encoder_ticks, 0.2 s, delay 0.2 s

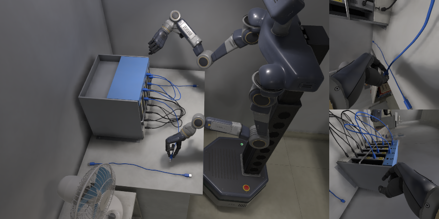R joints 9 49 22 78 41 -103 -117, 622 -251 315, 71 7 -70, -5 100 5, 9, tips 16 30 124, 16 64 125, 6 43 75, -10 41 66, -21 39 60. L joints -21 -7 14 100 -35 -57 -6, 446 291 70, 6 65 -76, -99 15 5, 1, tips 14 -36 124, 16 -58 126, 6 -45 64, -10 -42 58, -22 -41 52. Torso joints 631. Base. Camera 391 948 1234, 8 -63 -77, -99 -11 -2
2149,2601,2298,2930,2513,880,717,9,16,30,124,16,64,125,6,43,75,-10,41,66,-21,39,60,1810,1968,2204,3190,1649,1399,1976,1,14,-36,124,16,-58,126,6,-45,64,-10,-42,58,-22,-41,52,631,0,0,2048

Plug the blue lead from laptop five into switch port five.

2149,2601,2298,2930,2513,880,717,9,16,30,124,15,64,125,6,43,75,-10,41,66,-21,39,60,1793,2056,2166,3306,1727,1063,1994,0,16,-48,120,18,-44,121,6,-45,64,-10,-43,56,-22,-42,52,631,0,0,2048
